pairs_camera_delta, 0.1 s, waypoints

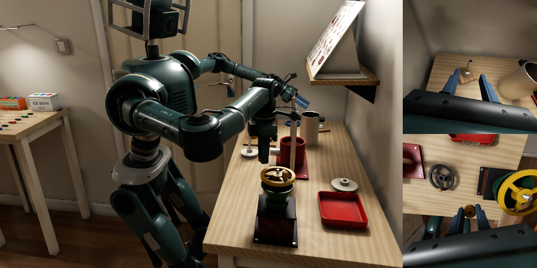R 186 69 966, 5 92 39, 8 38 -92, 25. L 517 -145 1587, 80 58 -15, -43 37 -82, 44. Base. Camera 633, -6 -92 -38

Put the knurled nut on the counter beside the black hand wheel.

R: position x=-13 y=+28 z=+112 rotation rx=+0.4 ry=+7.5 rz=+2.9 grip=-25 | L: position x=-1 y=+1 z=+0 rotation rx=+0.4 ry=-0.1 rz=+0.1 | base forward=+0 left=+0 turn_left=+0.0
